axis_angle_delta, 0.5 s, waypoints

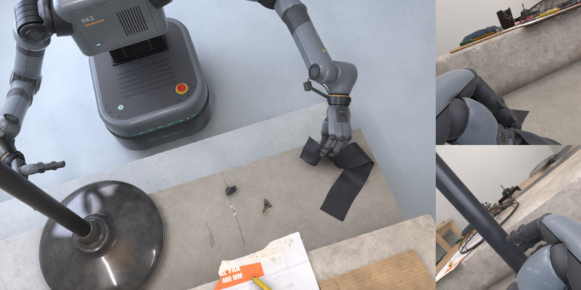R 542 -269 222, 35 92 -18, 94 -34 9, 96, tips 17 -13 122, 29 106 124, 6 107 125, -18 107 121. L 629 468 84, 31 -38 -87, -93 7 -36, 0, tips 18 -40 124, 24 -52 125, 6 -47 124, -14 -43 56. Camera 1102 163 1302, -44 1 -90, 27 95 -12

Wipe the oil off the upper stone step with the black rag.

right position: 0.0 0.0 0.0; rotation: 0.80 0.48 0.37 0.1
left position: 0.1 -2.7 -4.9; rotation: -0.34 -0.92 0.21 0.1; thumb: 0.1 -1.6 -0.6; index: -0.1 1.3 -0.5; middle: 0.0 0.6 -0.3; ring: 0.0 0.0 0.0
